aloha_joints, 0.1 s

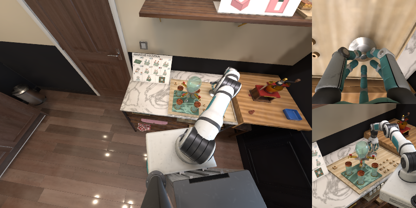R joints 44 80 39 0 56 15, 596 -524 936, 6 -5 -100, 50 -86 8, 33, tips 0 -24 147, 23 -7 146, 14 20 147, -14 20 146, -23 -7 147. Torso joints 862. Base. Camera 9 175 1792, 50 -6 -86, -13 -99 0
[0.775, 1.401, 0.675, 0.002, 0.983, 0.269, 0.21, 0.000, -0.024, 0.147, 0.023, -0.007, 0.146, 0.014, 0.020, 0.147, -0.014, 0.020, 0.146, -0.023, -0.007, 0.147, 0.862, 0.000, 0.000, 0.000]

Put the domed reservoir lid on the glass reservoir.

[0.775, 1.441, 0.639, 0.002, 0.980, 0.269, 0.19, 0.000, -0.023, 0.147, 0.022, -0.007, 0.146, 0.013, 0.018, 0.147, -0.013, 0.019, 0.146, -0.022, -0.007, 0.147, 0.862, 0.000, 0.000, 0.000]
